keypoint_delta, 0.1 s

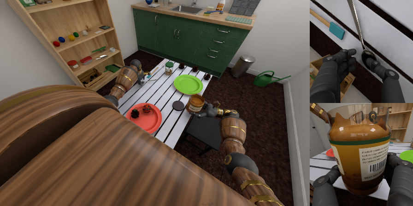R 260 585 396, -94 7 32, 32 0 95, 83, tips 0 -50 145, 23 52 147, 0 51 147, -23 51 147. L -128 643 734, 3 93 37, -7 37 -93, 24, tips 0 21 145, 23 -21 146, 0 -21 147, -23 -21 146. Camera 673, 0 80 59, 100 0 0

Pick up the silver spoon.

R500499500504500514495499486t500534495i500480500m500481500r500481499 L500503481500502496500498505t500502501i500500500m500500500r500500500
